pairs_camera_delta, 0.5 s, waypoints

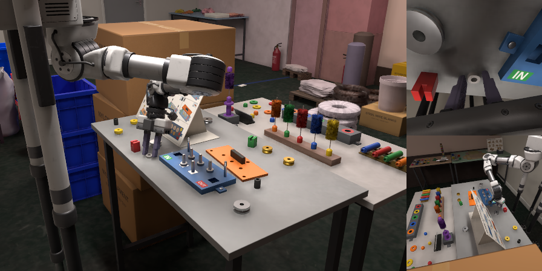R -181 58 1269, -16 98 7, 89 17 -43, 29. Base. Camera 550, 0 -93 -38

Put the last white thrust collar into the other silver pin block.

position x=-1 y=-1 z=+0 rotation rx=+0.0 ry=-0.2 rz=-0.1 grip=-29
